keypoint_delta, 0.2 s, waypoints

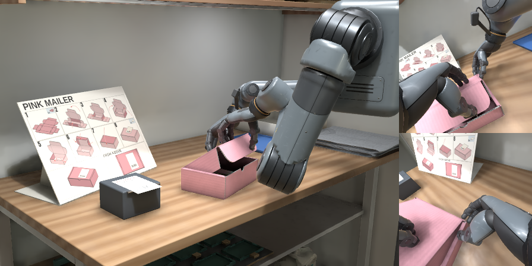R 75 421 1520, 5 74 -68, -88 36 32, 30, tips 17 24 123, 26 71 125, 6 70 124, -15 71 121. L 127 360 1415, -3 97 26, 84 17 -52, 61, tips 16 -4 123, 27 -80 125, 6 -83 125, -16 -83 121. Base. Camera 1292, 0 23 97, 100 -1 0

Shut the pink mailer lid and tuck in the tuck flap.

R501509498488506506514495496t496505499i500500500m500499500r500500500 L494501503490497507522506487t501492500i499506499m500505499r500501500 B500500500
